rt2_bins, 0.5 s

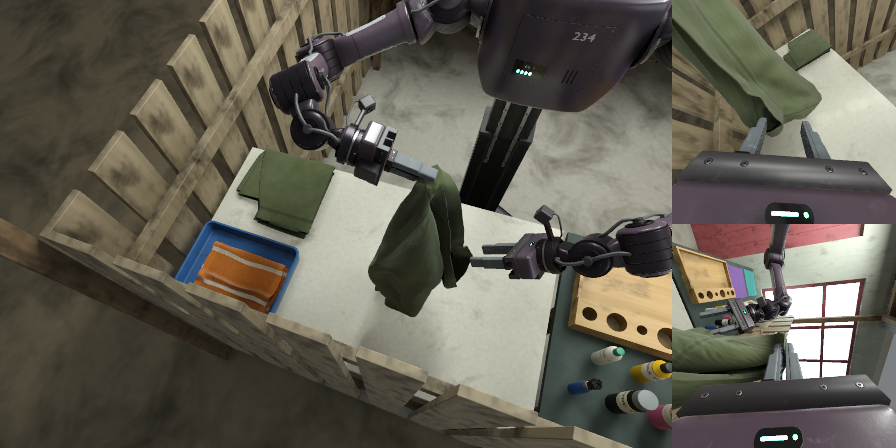R 495 -160 628, 4 98 -18, 1 18 98, 4. L 491 -17 380, 0 -79 -61, -82 35 -45, 48. Base. Camera 885 -120 1211, -39 -24 -89, -35 93 -9

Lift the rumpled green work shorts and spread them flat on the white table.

0 128 128 128 128 128 128 242 128 115 116 128 128 128 150 128 128 128
